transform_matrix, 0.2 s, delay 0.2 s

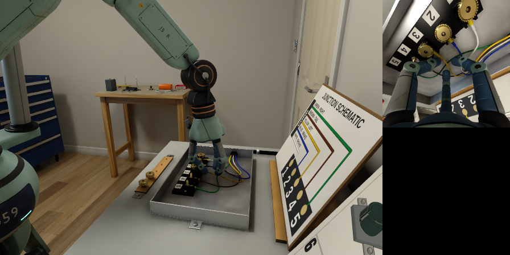R 514 237 31, 14 0 -99, 94 32 14, 25, tips 0 -21 147, 18 10 147, -18 10 147. Base. Camera 622 -348 343, -26 91 -31, 96 26 -3
matrix: -0.312 0.939 0.144 0.514 0.949 0.315 0.001 0.237 -0.045 0.137 -0.990 0.031; gripper: 0.025; thumb: 0.000 -0.021 0.147; index: 0.018 0.010 0.147; middle: -0.018 0.010 0.147
base: 0.000 0.000 0.000

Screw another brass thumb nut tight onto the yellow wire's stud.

matrix: -0.312 0.939 0.144 0.514 0.949 0.315 0.001 0.233 -0.045 0.137 -0.990 0.046; middle: -0.017 0.010 0.147
